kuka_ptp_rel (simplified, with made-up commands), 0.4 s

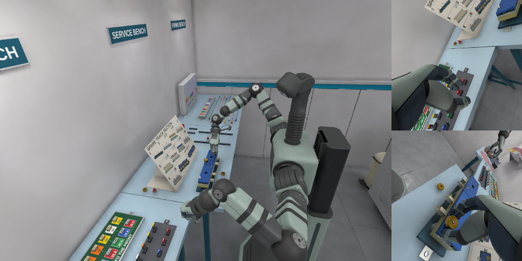R joints 146 40 17 109 7 -43 -100, 441 -197 83, 0 0 -100, 3 100 0, 31, tips 12 18 104, 20 60 105, 5 61 105, -9 34 55. L joints 146 84 63 112 78 -14 -83, 428 374 152, 0 0 -100, -90 43 0, 24, tips 13 -21 104, 19 -57 105, 5 -57 105, -8 -34 55. Torso joints 672. Base. Camera 234 893 842, 26 -84 -48, -96 -26 -6

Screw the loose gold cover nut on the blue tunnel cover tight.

R: PTP_REL {A1 0.18, A2 0.16, A3 0.18, A4 -0.02, A5 0.36, A6 -0.19, A7 -0.06}
R: GRIP(20.0)
R: SET_thumb({thumb_x 0.0, thumb_y 5.6, thumb_z 0.0})
R: SET_index({index_x -0.7, index_y -6.7, index_z 0.1})
R: SET_middle({middle_x 0.0, middle_y -5.7, middle_z 0.1})
L: PTP_REL {A1 0.03, A2 -0.01, A3 0.02, A4 -0.06, A5 0.05, A6 -0.04, A7 -0.04}
L: GRIP(23.9)
